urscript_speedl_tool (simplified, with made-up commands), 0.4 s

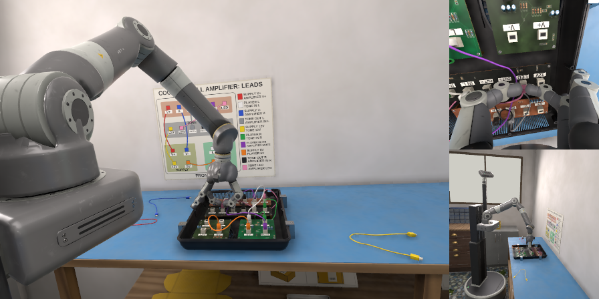R -41 385 878, -10 99 3, -96 -10 27, 4, tips 0 -16 158, 30 103 173, 0 12 160, -30 94 176. Base. Camera 437, -2 19 98, 100 8 0

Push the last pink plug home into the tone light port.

speedl(in_tool([-0.002, -0.005, 0.000, -0.02, 0.01, -0.08]), a=5)
rq_move(255)
set_thumb([0.000, 0.000, 0.000])
set_index([0.000, 0.000, 0.000])
set_middle([0.000, 0.000, 0.000])
set_ring([0.000, 0.000, 0.000])
set_base([0.000, 0.000, 0.000])
